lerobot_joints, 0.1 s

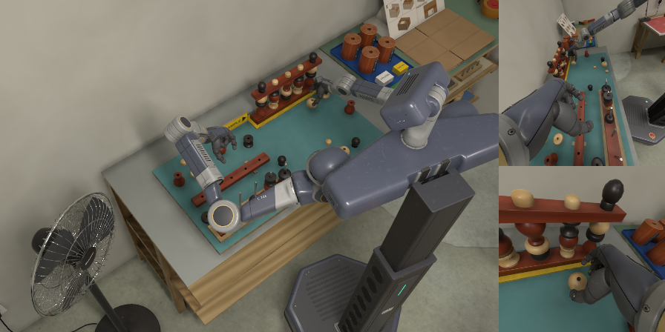R joints 20 59 -82 41 43 -31 64, 713 -135 78, 14 38 -91, 94 -34 0, 40, tips 14 9 124, 15 84 125, 6 43 74, -10 41 66, -21 39 60. L joints 77 76 -68 72 114 -104 -45, 402 381 331, -33 -24 -91, -57 82 -1, 32, tips 15 -14 125, 15 -79 126, 6 -44 74, -10 -40 66, -22 -39 60. Torso joints 686. Base. Camera -514 718 1650, 52 -24 -82, -40 -92 1
{"right_j1.pos": 20.5, "right_j2.pos": 58.6, "right_j3.pos": -82.0, "right_j4.pos": 41.3, "right_j5.pos": 43.2, "right_j6.pos": -30.9, "right_j7.pos": 64.4, "right_grip.pos": 41, "right_thumb_x.pos": 14.4, "right_thumb_y.pos": 9.0, "right_thumb_z.pos": 124.1, "right_index_x.pos": 14.7, "right_index_y.pos": 84.1, "right_index_z.pos": 125.4, "right_middle_x.pos": 6.2, "right_middle_y.pos": 43.2, "right_middle_z.pos": 73.9, "right_ring_x.pos": -9.7, "right_ring_y.pos": 40.6, "right_ring_z.pos": 66.4, "right_little_x.pos": -21.4, "right_little_y.pos": 38.7, "right_little_z.pos": 59.9, "left_j1.pos": 76.9, "left_j2.pos": 75.7, "left_j3.pos": -67.7, "left_j4.pos": 72.1, "left_j5.pos": 113.9, "left_j6.pos": -104.0, "left_j7.pos": -45.4, "left_grip.pos": 33, "left_thumb_x.pos": 14.9, "left_thumb_y.pos": -14.4, "left_thumb_z.pos": 124.5, "left_index_x.pos": 15.1, "left_index_y.pos": -79.1, "left_index_z.pos": 125.8, "left_middle_x.pos": 6.3, "left_middle_y.pos": -43.6, "left_middle_z.pos": 74.4, "left_ring_x.pos": -10.2, "left_ring_y.pos": -40.0, "left_ring_z.pos": 65.8, "left_little_x.pos": -21.8, "left_little_y.pos": -38.6, "left_little_z.pos": 60.0, "t1.pos": 686.1, "forward.pos": 0.0, "left.pos": 0.0, "turn_left.pos": 0.0}

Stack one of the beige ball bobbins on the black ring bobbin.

{"right_j1.pos": 18.3, "right_j2.pos": 57.2, "right_j3.pos": -81.4, "right_j4.pos": 36.8, "right_j5.pos": 44.1, "right_j6.pos": -27.7, "right_j7.pos": 62.8, "right_grip.pos": 37, "right_thumb_x.pos": 14.4, "right_thumb_y.pos": 13.0, "right_thumb_z.pos": 124.1, "right_index_x.pos": 14.7, "right_index_y.pos": 80.1, "right_index_z.pos": 125.4, "right_middle_x.pos": 6.2, "right_middle_y.pos": 43.7, "right_middle_z.pos": 73.2, "right_ring_x.pos": -9.8, "right_ring_y.pos": 40.6, "right_ring_z.pos": 65.8, "right_little_x.pos": -21.2, "right_little_y.pos": 38.6, "right_little_z.pos": 60.0, "left_j1.pos": 76.8, "left_j2.pos": 75.7, "left_j3.pos": -67.7, "left_j4.pos": 72.1, "left_j5.pos": 113.9, "left_j6.pos": -104.0, "left_j7.pos": -45.4, "left_grip.pos": 33, "left_thumb_x.pos": 15.0, "left_thumb_y.pos": -14.3, "left_thumb_z.pos": 124.5, "left_index_x.pos": 15.2, "left_index_y.pos": -79.3, "left_index_z.pos": 125.8, "left_middle_x.pos": 6.3, "left_middle_y.pos": -43.6, "left_middle_z.pos": 74.5, "left_ring_x.pos": -10.3, "left_ring_y.pos": -39.9, "left_ring_z.pos": 65.4, "left_little_x.pos": -21.5, "left_little_y.pos": -38.6, "left_little_z.pos": 60.1, "t1.pos": 686.2, "forward.pos": 0.0, "left.pos": 0.0, "turn_left.pos": 0.0}
